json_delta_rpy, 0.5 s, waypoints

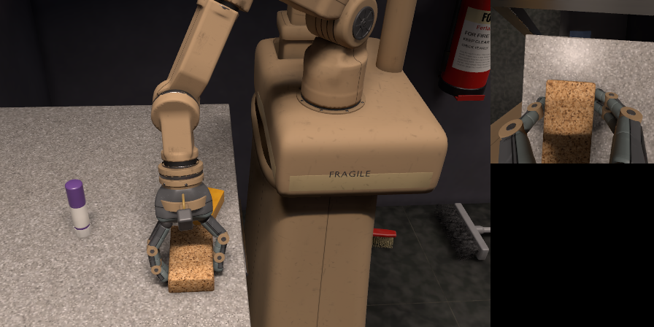R 352 -250 22, 34 4 -94, 11 -99 0, 61, tips 0 -41 122, 10 35 123, -10 33 123. Camera 890 -222 587, -81 7 -58, 7 100 2

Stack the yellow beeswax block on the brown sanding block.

{"arm": {"position": {"x": -10.0, "y": 0.7, "z": 30.0}, "grip": 0.75, "thumb": {"thumb_x": 0.0, "thumb_y": -6.3, "thumb_z": 0.1}, "index": {"index_x": 0.0, "index_y": 10.9, "index_z": 0.0}, "middle": {"middle_x": 0.0, "middle_y": 12.9, "middle_z": 0.0}}}
